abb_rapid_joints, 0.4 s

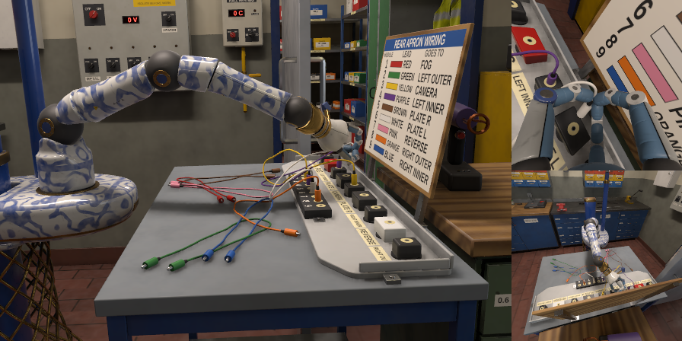R joints 21 62 25 58 50 30 -6, 842 24 954, 71 51 -49, 62 -78 9, 3, tips 0 -14 133, 2 2 133, -10 7 133. Torso joints 494. Base. Camera 518 -1267 1203, 4 97 -22, 100 -4 -3
MoveAbsJ [21.3,61.6,24.9,57.9,49.9,30.0,-5.9], vmax, fine, tool0;
g_MoveTo 3.4;
Set_thumb [0.0,-14.1,133.1];
Set_index [1.6,2.0,133.2];
Set_middle [-10.5,6.7,132.5];
Set_torso [493.5];
Set_base [0.0,0.0,0.0];

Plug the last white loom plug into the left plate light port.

MoveAbsJ [22.0,61.4,25.4,58.8,50.1,29.9,-6.7], vmax, fine, tool0;
g_MoveTo 0.0;
Set_thumb [0.0,-10.6,130.6];
Set_index [-1.4,-1.0,130.7];
Set_middle [-8.2,4.9,130.6];
Set_base [0.1,0.1,0.0];
